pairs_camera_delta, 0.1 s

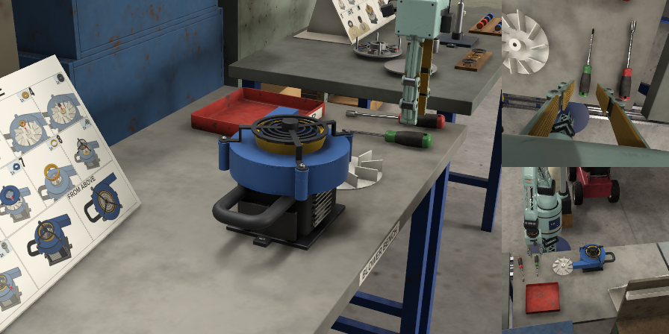R 346 -126 1579, -1 92 40, 46 -35 81, 59. Base. Camera 603, 0 -92 -40

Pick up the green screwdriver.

position x=+0 y=+0 z=+0 rotation rx=+0.0 ry=+0.1 rz=-0.2 grip=-4 | base forward=+0 left=+0 turn_left=+0.0
